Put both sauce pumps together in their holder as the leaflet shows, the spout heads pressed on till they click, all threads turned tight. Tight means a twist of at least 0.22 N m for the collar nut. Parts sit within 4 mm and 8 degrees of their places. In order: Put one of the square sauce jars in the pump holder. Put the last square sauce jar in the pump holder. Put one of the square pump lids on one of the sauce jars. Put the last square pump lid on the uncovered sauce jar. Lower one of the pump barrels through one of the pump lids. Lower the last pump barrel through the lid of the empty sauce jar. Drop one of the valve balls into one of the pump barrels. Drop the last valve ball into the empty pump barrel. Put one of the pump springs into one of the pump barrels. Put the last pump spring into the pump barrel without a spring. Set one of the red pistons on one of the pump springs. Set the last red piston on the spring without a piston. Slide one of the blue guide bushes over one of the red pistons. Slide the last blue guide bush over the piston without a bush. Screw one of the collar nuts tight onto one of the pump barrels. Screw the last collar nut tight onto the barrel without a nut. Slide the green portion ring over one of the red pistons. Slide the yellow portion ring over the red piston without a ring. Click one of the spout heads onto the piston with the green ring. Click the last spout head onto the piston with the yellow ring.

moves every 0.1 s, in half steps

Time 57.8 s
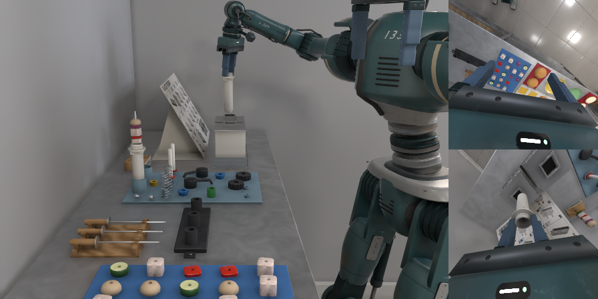C516 R500545647489599507450501413031e574522657 L557516422500600501528500404110e622491399

R497500508497500497500
R494502517493500493500
R492506524488500490500
R492510527486500488500
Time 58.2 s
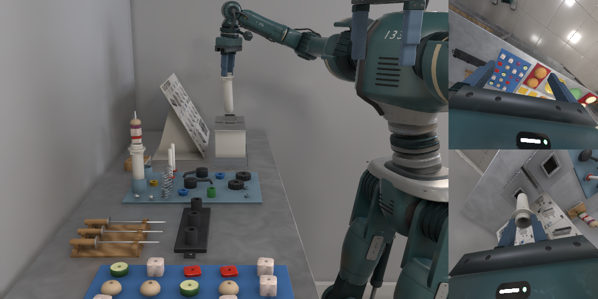C516 R499545650494600502450499413031e572521657 L557517422500600501528500404110e622491399

R493516522491500490500
R495518513493498493500
R498518504496498496500
R500514500
